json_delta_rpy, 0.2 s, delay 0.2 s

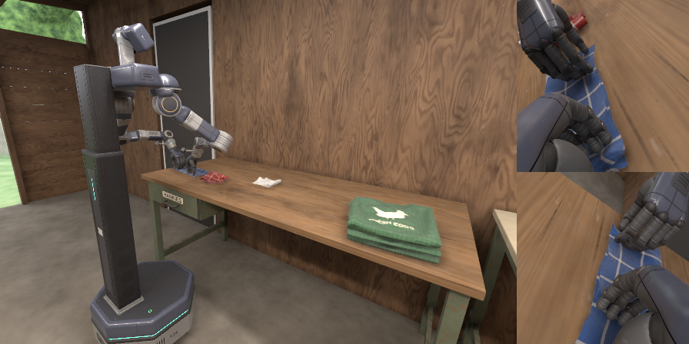R 408 89 815, 0 0 -100, 18 98 0, 44, tips 15 16 124, 21 77 125, 4 74 125, -12 74 122, -28 76 110. L 424 275 815, 0 0 -100, -2 100 0, 25, tips 15 -28 124, 21 -69 125, 4 -67 125, -12 -67 121, -27 -69 110. Base. Camera -526 -1191 1243, 76 59 -26, 62 -78 2

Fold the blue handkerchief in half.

{"right": {"position": {"x": -0.3, "y": -2.2, "z": 0.5}, "grip": 0.56, "thumb": {"thumb_x": 0.1, "thumb_y": -2.3, "thumb_z": -0.3}, "index": {"index_x": 0.8, "index_y": 2.1, "index_z": -0.7}, "middle": {"middle_x": 0.0, "middle_y": 1.7, "middle_z": -0.6}, "ring": {"ring_x": 0.0, "ring_y": 2.1, "ring_z": 0.0}, "little": {"little_x": -0.2, "little_y": 2.3, "little_z": 0.0}}, "left": {"position": {"x": 0.3, "y": 1.7, "z": -0.2}, "grip": 0.35, "thumb": {"thumb_x": -0.1, "thumb_y": 1.5, "thumb_z": 0.0}, "index": {"index_x": 0.0, "index_y": -1.7, "index_z": 0.3}, "ring": {"ring_x": 0.0, "ring_y": -1.6, "ring_z": 0.0}, "little": {"little_x": 0.0, "little_y": -1.6, "little_z": 0.0}}}
